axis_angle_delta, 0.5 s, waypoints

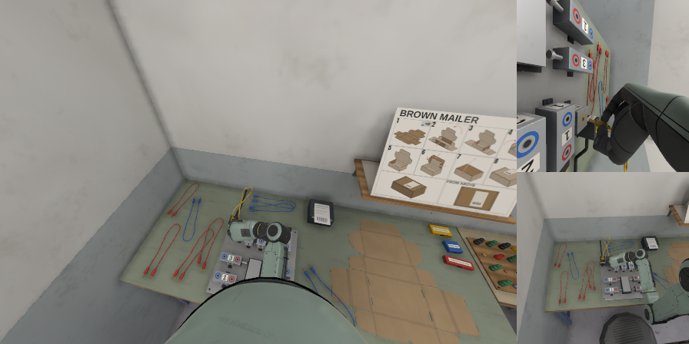R 517 148 99, 70 29 -65, -39 92 0, 0, tips 23 41 128, 25 66 130, 8 54 76, -13 52 68. Base. Head 7 46. Camera 110 10 893, 69 8 -72, 11 -99 0

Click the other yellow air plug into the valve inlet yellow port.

position: 0.0 -0.1 -0.3; rotation: -0.70 0.39 -0.60 0.2; gripper: 0.0; thumb: 0.1 0.7 -0.3; index: 0.1 -0.6 -0.3; middle: 0.0 -0.1 0.1; ring: 0.0 -0.1 0.0
